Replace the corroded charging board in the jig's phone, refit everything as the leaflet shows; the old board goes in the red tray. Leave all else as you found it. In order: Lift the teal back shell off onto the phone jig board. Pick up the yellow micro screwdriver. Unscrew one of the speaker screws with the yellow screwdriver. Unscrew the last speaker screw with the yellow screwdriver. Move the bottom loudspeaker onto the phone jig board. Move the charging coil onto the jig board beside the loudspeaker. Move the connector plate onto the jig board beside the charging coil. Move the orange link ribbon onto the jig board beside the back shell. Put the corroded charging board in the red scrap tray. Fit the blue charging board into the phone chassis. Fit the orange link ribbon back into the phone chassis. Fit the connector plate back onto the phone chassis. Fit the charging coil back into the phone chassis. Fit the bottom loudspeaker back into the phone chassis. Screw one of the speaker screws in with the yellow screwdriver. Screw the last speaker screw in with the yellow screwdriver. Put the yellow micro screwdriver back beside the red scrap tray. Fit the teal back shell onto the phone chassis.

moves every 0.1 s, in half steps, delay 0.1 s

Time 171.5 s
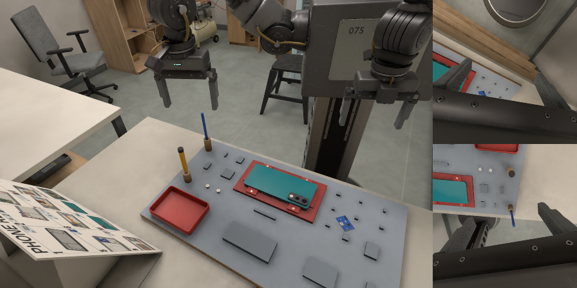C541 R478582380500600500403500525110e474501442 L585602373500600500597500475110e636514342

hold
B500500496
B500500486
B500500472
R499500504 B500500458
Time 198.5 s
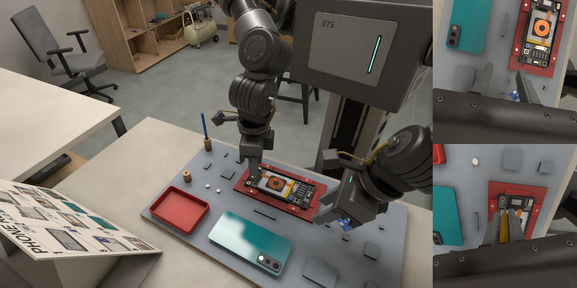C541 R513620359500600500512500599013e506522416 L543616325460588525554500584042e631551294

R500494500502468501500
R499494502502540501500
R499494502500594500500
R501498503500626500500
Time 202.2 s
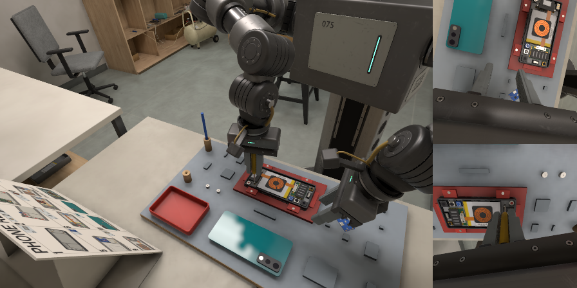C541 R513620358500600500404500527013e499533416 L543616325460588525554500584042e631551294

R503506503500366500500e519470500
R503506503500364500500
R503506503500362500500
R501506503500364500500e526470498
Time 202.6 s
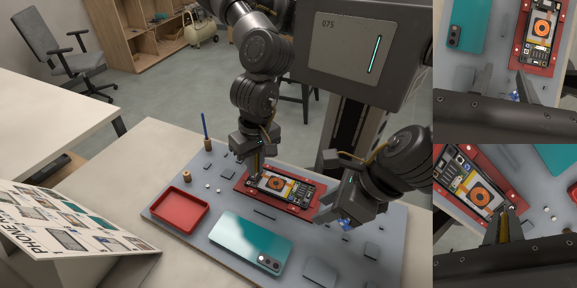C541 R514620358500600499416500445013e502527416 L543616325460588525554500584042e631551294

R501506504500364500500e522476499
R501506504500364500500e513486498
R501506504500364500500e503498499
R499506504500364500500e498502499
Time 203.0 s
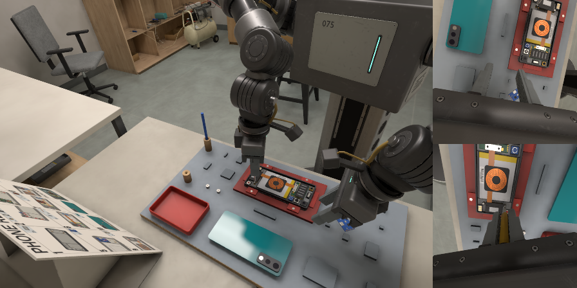C541 R514620358500600499490499401013e505522416 L543616325460588525554500584042e631551294

R499506504500364500500e498504499
R499506504500364500500e500502500
R497506503500362500500e498502499
R497506503500364500500e498502499
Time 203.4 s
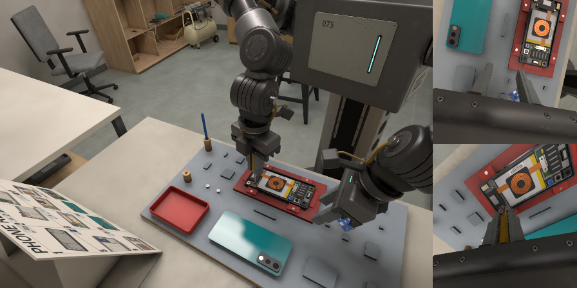C541 R514620359500600500571500430013e506522416 L543616325460588525554500584042e631551294

R497506503500364500500e496504499
R497506501500364500500e498504499
R497506501500364500500e496506499
R496506501500364500500e499506497
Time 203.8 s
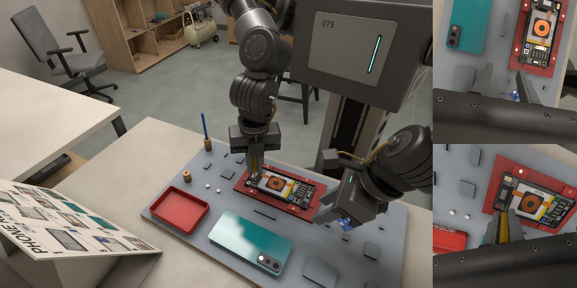C541 R514620359500600500599500511013e505522416 L543616325460588525554500584042e631551294

R498506499500364500500e501502498
R498506499500364500500e501504498
R498506499500364500500e501504498
R499506497500364500500
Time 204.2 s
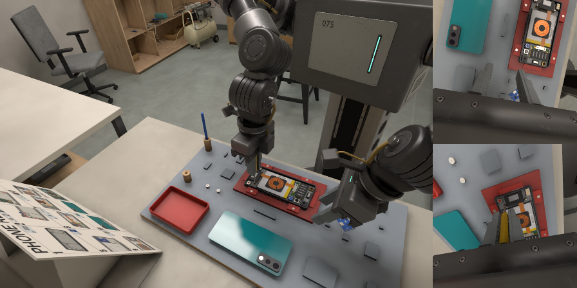C541 R513620359500600500554500584013e506522416 L543616325460588525554500584042e631551294

R499506497500372500500
R500500500500414500500
R500496500500468500500
R499494502500540500500
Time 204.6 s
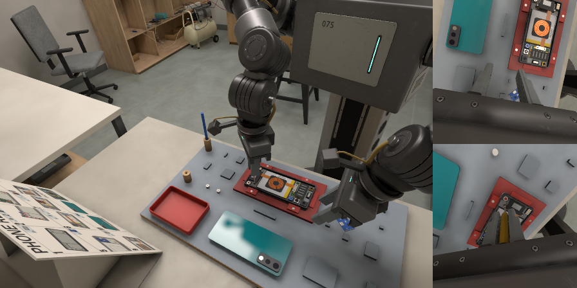C541 R513620359500600500478500598013e508520416 L543616325460588525554500584042e631551294

R499494502500594500500
R501498503500624500500
R501500503502632501500
R499500502502634501500
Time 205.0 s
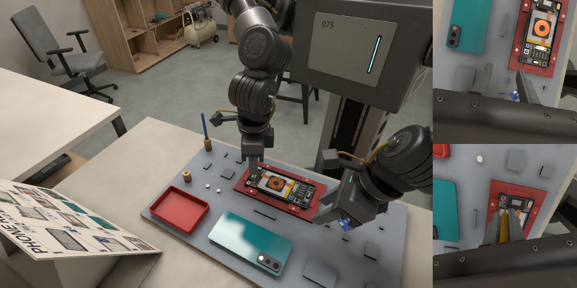C541 R513619359500600500525500597013e505522417 L543616325460588525554500584042e631551294

R501500503500634500500
R501500503500634500500
R503500503500634500500
R502500501502632501500e486526497
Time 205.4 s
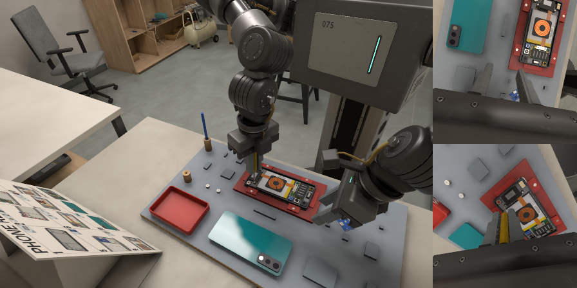C541 R513619359500600500591500541013e500528417 L543616325460588525554500584042e631551294

R503500499500634500500
R503500499500634500500e497508497
R502500501502634501500e503498499
R502500501502634501500e505496498
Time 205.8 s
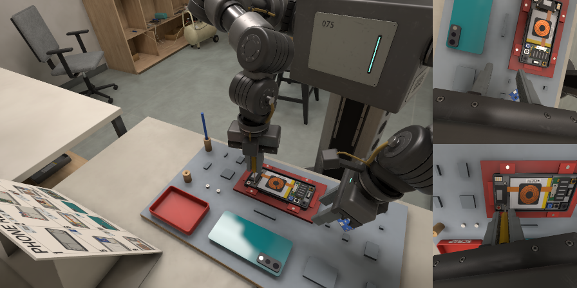C541 R514619359500600500590500456013e497532416 L543616325460588525554500584042e631551294

R503500499500634500500e503498499
R501500498500636500500e501504498
R501498498500634500500e503500499
R501500498502634501500e503502497
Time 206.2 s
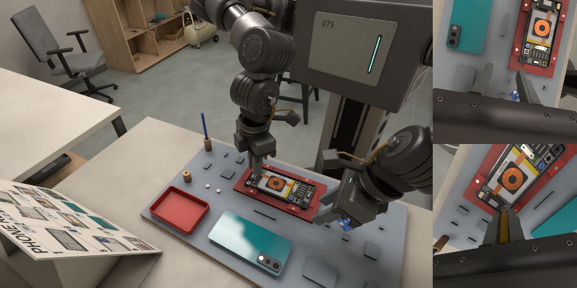C541 R514619359500600500522500402013e498532416 L543616325460588525554500584042e631551294

R501500498502634501500e503500497
R499500497500636500500e503498499
R499500497500634500500e500500500
R498498499500634500500e500500500
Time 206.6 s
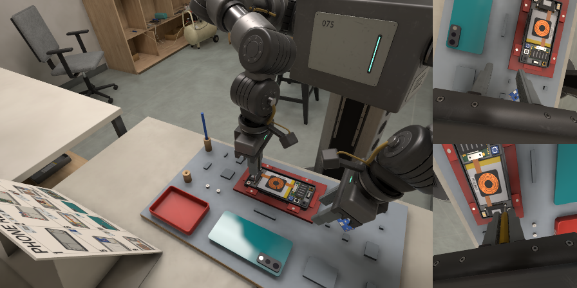C541 R514619358500600500438500421013e499532416 L543616325460588525554500584042e631551294

R497500501500634500500e497502501
R497500501500634500500e497504501
R498500499500626500500
R498498499501586498500
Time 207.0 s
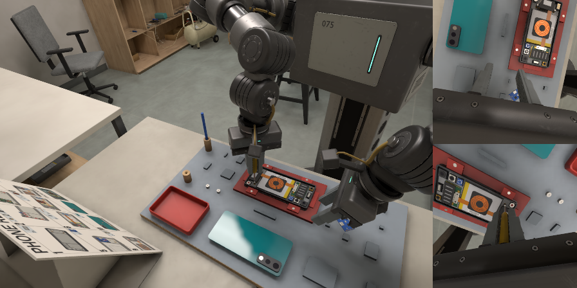C541 R514619358500600500400500499013e498532416 L543616325460588525554500584042e631551294

hold
R499500502500508500500
hold
hold
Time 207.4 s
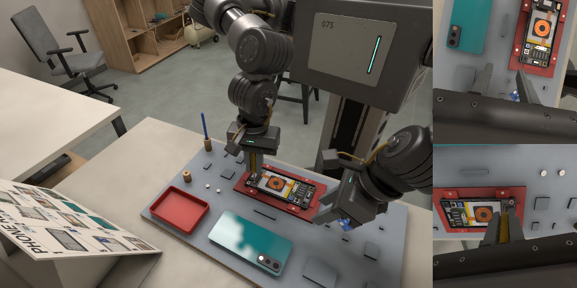C541 R513619358501600500407500536013e497534416 L543616325460588525554500584042e631551294

hold
R500502500
R500506500
R500508500500502500500
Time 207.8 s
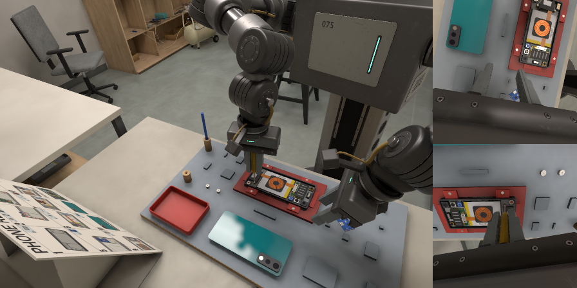C541 R513619358500600500407500536013e497534416 L543616325460588525554500584042e631551294

R500508500500494500500
R500506500500452500500
R502506501500404500500e513478498
R502506501500374500500
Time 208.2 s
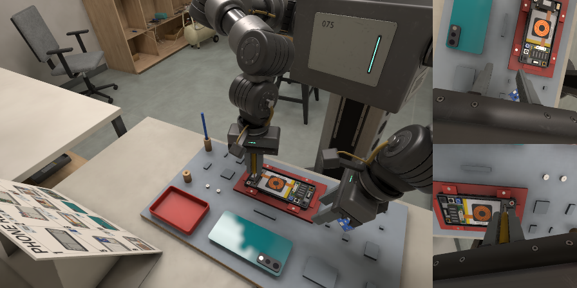C541 R514620358500600500402500519013e498535415 L543616325460588525554500584042e631551294

R502506501500364500500
R502506501500364500500e519472500
R502506501500364500500
R501506503500364500500
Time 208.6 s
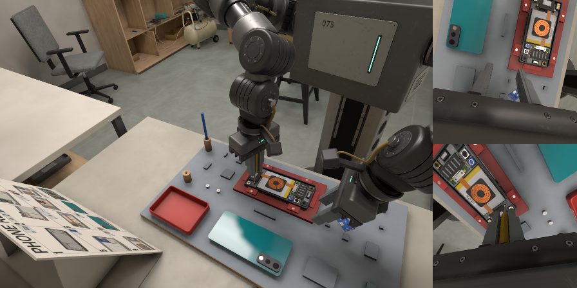C541 R514620358500600500423500436013e501529416 L543616325460588525554500584042e631551294

R501506503500364500500e523472500
R501506503500364500500
R501506504500364500500e515482501
R501506504500362500500e502496501
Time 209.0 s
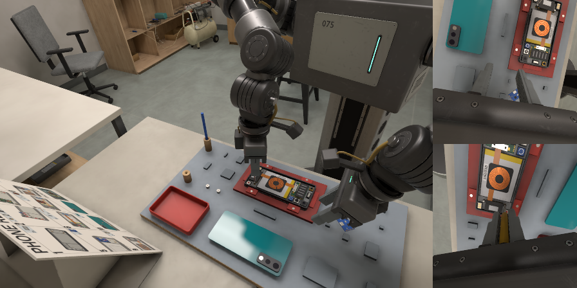C541 R514620358500600500501500400013e505523416 L543616325460588525554500584042e631551294

R499506504500364500500e496504501
R499506504501366498500e498502499
R497506503501364498500e498502499
R497506503500364500500e498504499
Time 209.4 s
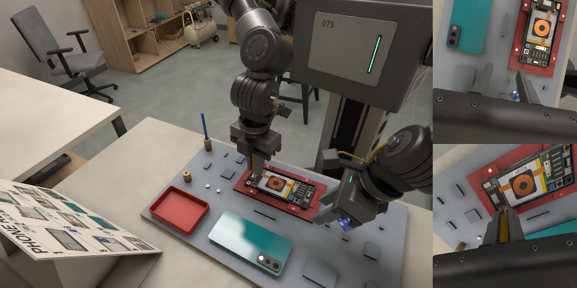C541 R514620359500600500578500437013e506522416 L543616325460588525554500584042e631551294

R497506501500364500500e498504499
R497506501500364500500e501502498
R497506501500362500500e501502498
R497506501500364500500e501504498
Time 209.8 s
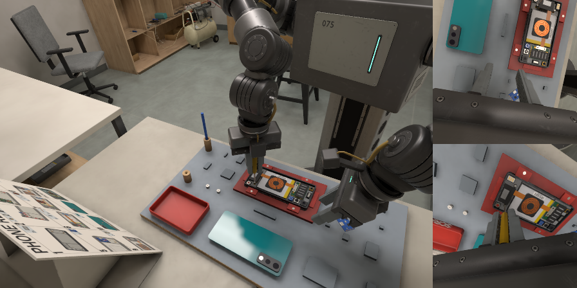C541 R514620359500600500598500522013e505522416 L543616325460588525554500584042e631551294

R498506499500366500500e499506497
R498506499500364500500e499504496
R498506499500364500500e499504497
R498506499500364500500
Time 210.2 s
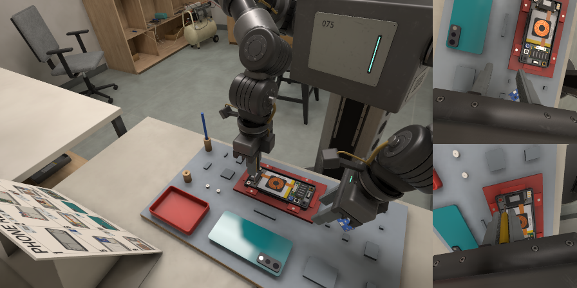C541 R513620359500600500544500590013e505522416 L543616325460588525554500584042e631551294

R499506497500374500500
R498500499502414501500
R500494500502468501500
R500494500500540500500
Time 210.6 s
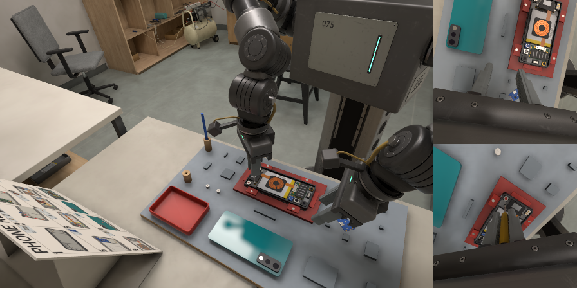C541 R513620359500600500476500597013e508520416 L543616325460588525554500584042e631551294

R499494502500594500500
R499498504500626500500
R501500504500634500500
R501500503500634500500
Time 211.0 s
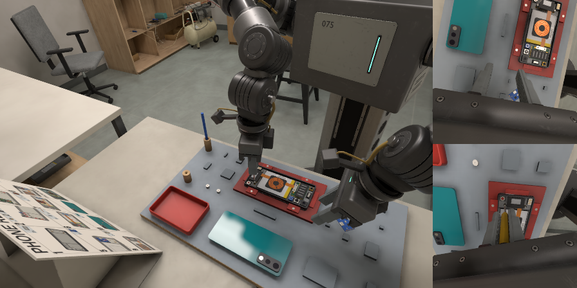C541 R513619359500600500536500593013e505522417 L543616325460588525554500584042e631551294

R502500501500634500500
R502500501502634501500
R502500501502634501500e486526497
R504500501502634501500
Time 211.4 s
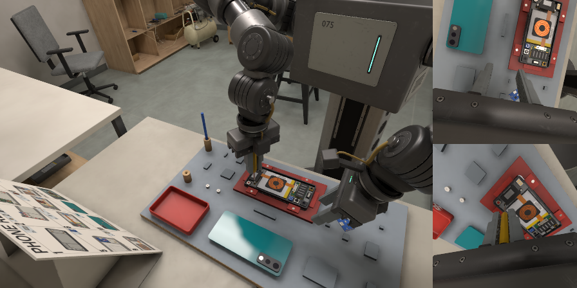C541 R513619359500600500595500531013e500528417 L543616325460588525554500584042e631551294

R502500501499632502500
R503500499499634502500e494512498
R502500501500634500500e499504497
R503500499500634500500e503498499
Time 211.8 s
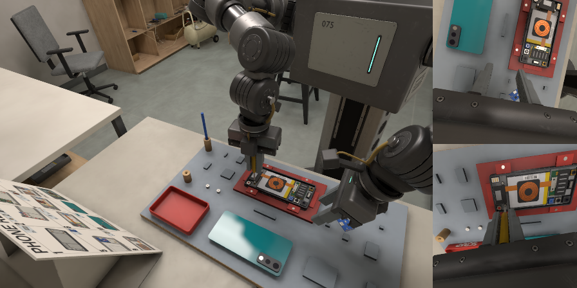C541 R514619359500600500584500446013e498532416 L543616325460588525554500584042e631551294

R503500499500634500500e504496499
R501500498500634500500e503500497
R501498498500634500500e503498499
R501500498500634500500e501502498
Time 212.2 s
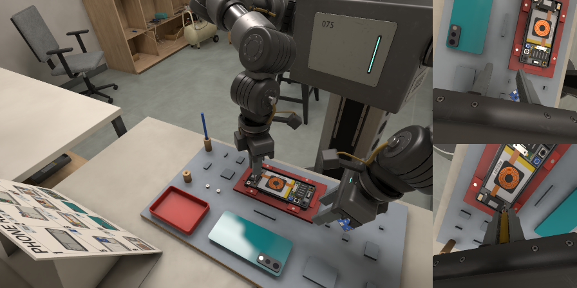C541 R514619359500600500511500401013e499532416 L543616325460588525554500584042e631551294

R499500497500634500500e503500499
R498500499500632500500e503498499
R498500499500632500500e501500498
R498500499500634500500e501502498
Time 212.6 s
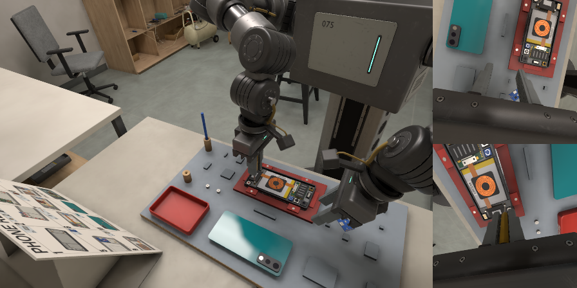C541 R514619358500600500430500429013e499532416 L543616325460588525554500584042e631551294

R498500499501636498500e500502500
R498500499501634498500e498504499
R498498499500626500500
R499500502500586500500
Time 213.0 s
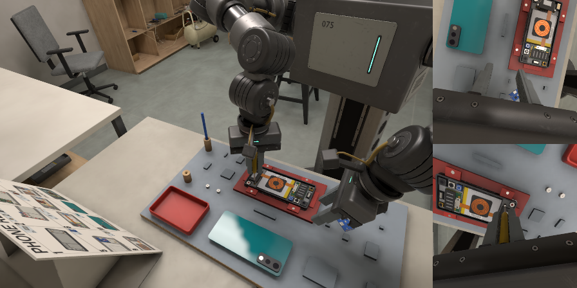C541 R514619358500600500400500510013e499532416 L543616325460588525554500584042e631551294

R499500502
R499500502500508500500
hold
hold
R500502500
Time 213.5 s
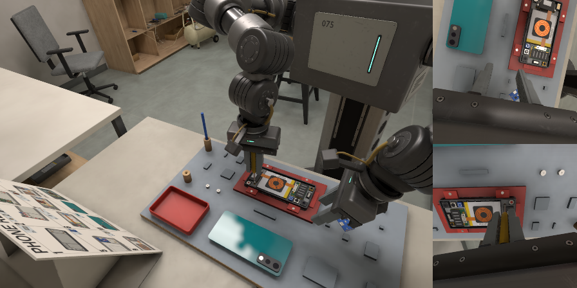C541 R513619358500600500407500536013e497534416 L543616325460588525554500584042e631551294

R500506500
R500508500
R500508500500494500500
R500506500500454500500
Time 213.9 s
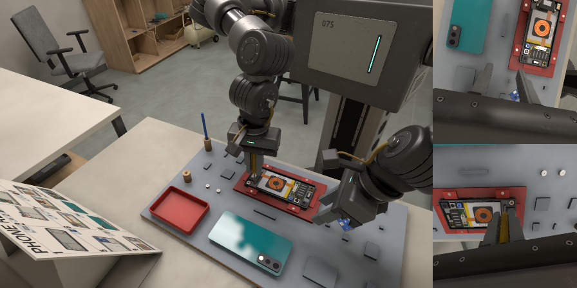C541 R513620358500600500407500536013e497535415 L543616325460588525554500584042e631551294

R502506501500410500500e513480500
R502506501500380500500
R502506501500372500500
R502506501500372500500e519472500
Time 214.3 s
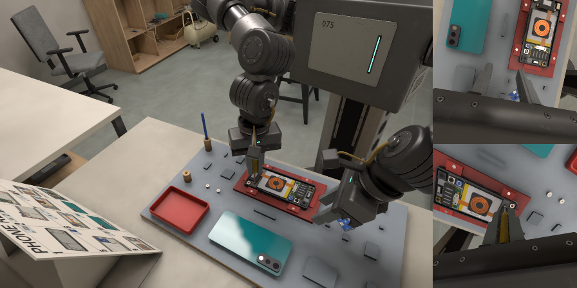C541 R514620358500600500402500479013e499532416 L543616325460588525554500584042e631551294

R501506503500370500500
R501506503500370500500
R501506503500372500500
R501506503500372500500e524472498
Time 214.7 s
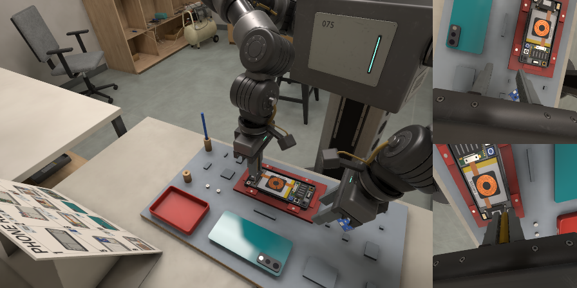C541 R514620358500600500451500413013e503526416 L543616325460588525554500584042e631551294

R501506504500370500500e517480500
R499506504500370500500e509492499
R499506504500370500500e500500500
R499506504500372500500e498502499
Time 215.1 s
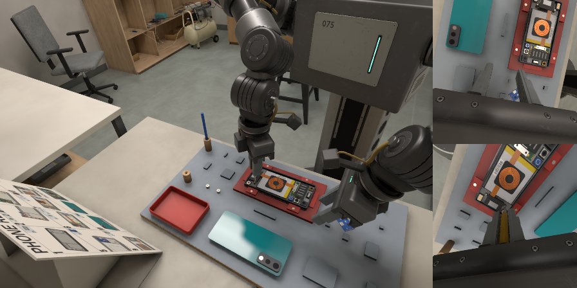C541 R514620359500600500533500406013e506522416 L543616325460588525554500584042e631551294

R499506504500370500500e500500500
R497506503500372500500e500502500
R497506501500372500500e498504499
R497506501500372500500e498504499
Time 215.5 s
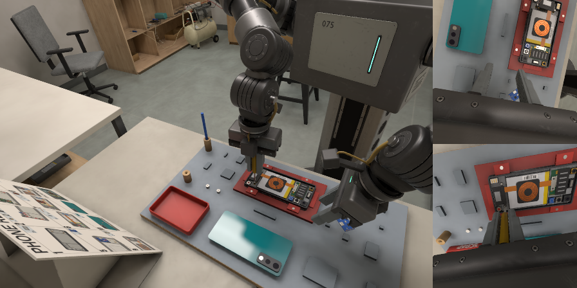C541 R514620359500600500592500462013e506522416 L543616325460588525554500584042e631551294

R497506501500370500500e499502497
R496506501500370500500e499504497
R496506499500372500500e497506497
R498506499500372500500e499506497
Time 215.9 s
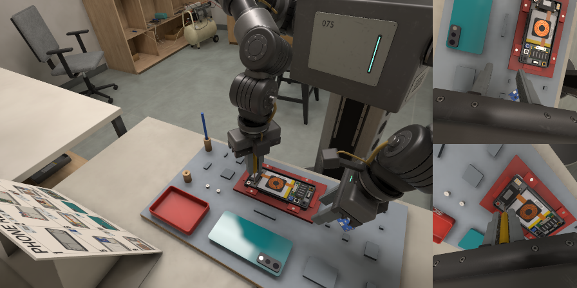C541 R513620359500600500590500544014e506521416 L543616325460588525554500584042e631551294

R498506499500370500500e501504496
R498506499500370500500e501504496
R499506497500380500500
R498500499500418500500e505498498
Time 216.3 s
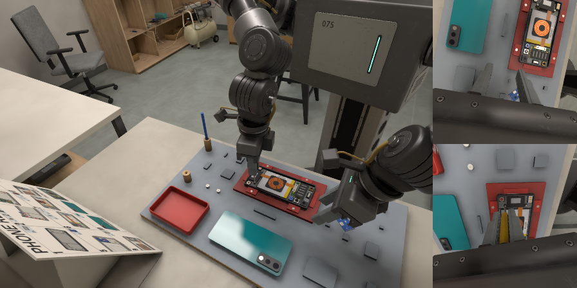C541 R513620359500600500527500596013e506522416 L543616325460588525554500584042e631551294

R500494500500466500500
R501492503500518500500
R502492505500554500500
R506496508502588501500
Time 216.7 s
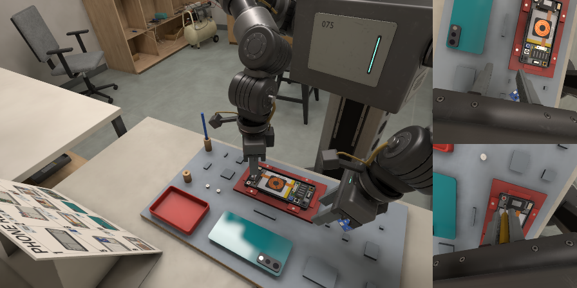C541 R513619359500600500511500599013e506521417 L543616325460588525554500584042e631551294

R507498511502612501500
R507500511500624500500
R505498510500628500500
R507498511500630500500
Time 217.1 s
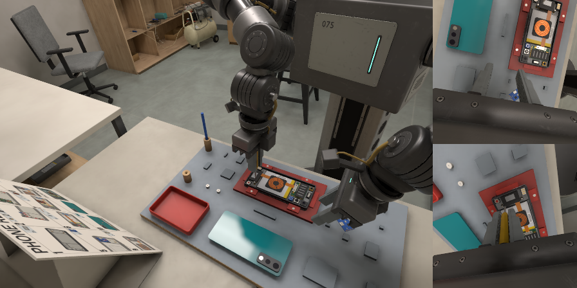C541 R514618361500600500575500566013e502524418 L543616324460588525554500584042e631551294

R507498509500628500500e484516503
R509498510500630500500e487514502
R509498510502630501500e487516502
R509500510502630501500e491512501
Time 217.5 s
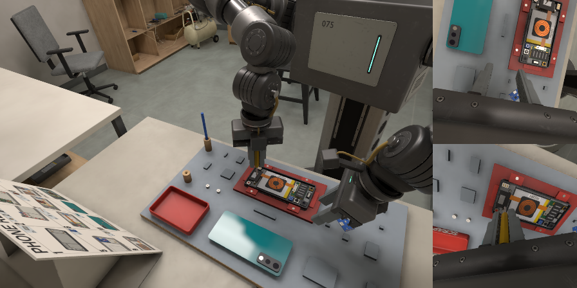C541 R516618362500600500599500487013e498528418 L543616325460588525554500584042e631551294

R507500509500630500500e493508502
R506500508500628500500e499496504
R506500508500630500500e497500503
R506500506502630501500e499498502
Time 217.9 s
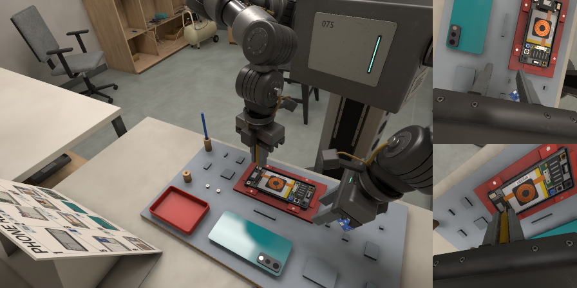C541 R517618364500600500555500417013e496530419 L543616325460588525554500584042e631551294

R508500507500630500500e497502501
R506500506500628500500e499496502
R506500508500628500500e497500503
R506502508502630501500e499498502
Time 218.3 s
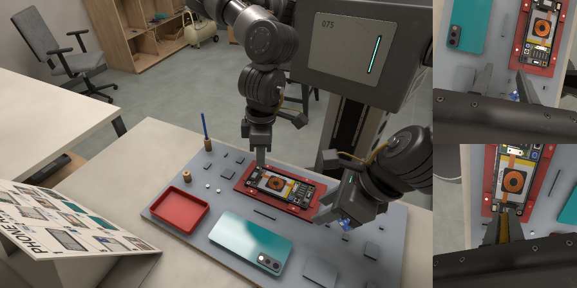C541 R518618365500600500473500404013e496530419 L543616325460588525554500584042e631551294

R506502508500628500500e498504499
R504502508500626500500e497498503
R504502508500620500500e494500504
R502502507500608500500
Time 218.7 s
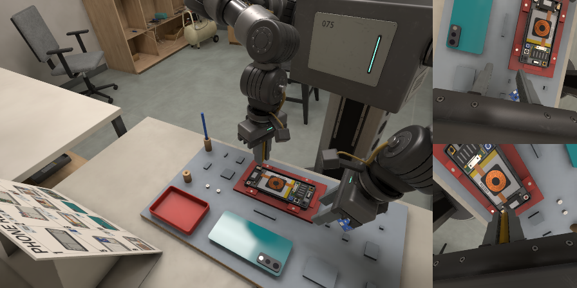C541 R519619367500600500410500456013e495530420 L543616325460588525554500584042e631551294

R502502505500590500500
R501502504501566498500e493510502
R501502504501546498500
R501500503500524500500e504492501
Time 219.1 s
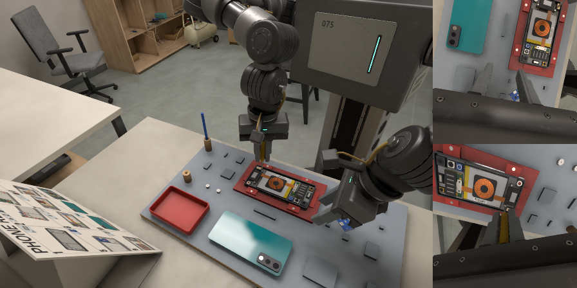C541 R520619368500600500400500510013e494532420 L543617325460588525554500584042e631551294

hold
hold
R500500500500500500500
hold
hold
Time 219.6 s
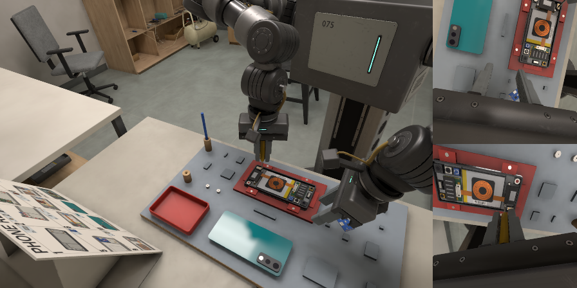C541 R520619368500600500401500517013e494531420 L543616325460588525554500584042e631551294

R500504500
R500508500
R500510500500502500500
R502508501500476500500
R502506501498428499500
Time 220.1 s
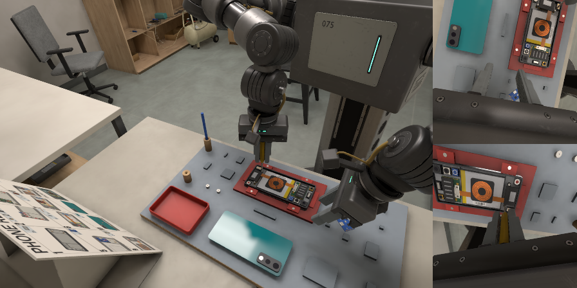C541 R520620368500600500402500517013e494532420 L543616325460588525554500584042e631551294

R502506501500386500500e512478502
R502506501500368500500
R501506503500364500500
R501506503500364500500e517474500
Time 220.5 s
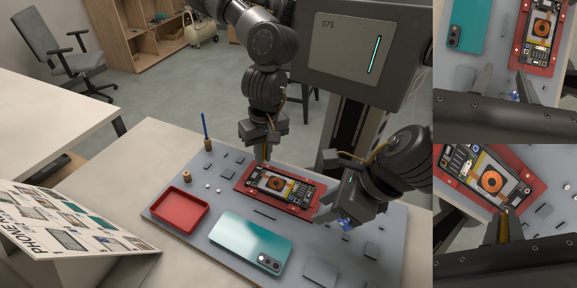C541 R520620368500600500409500458013e496528420 L543616325460588525554500584042e631551294

R501506503500364500500
R501506503500364500500
R501506503500364500500e522474499
R499506504500364500500
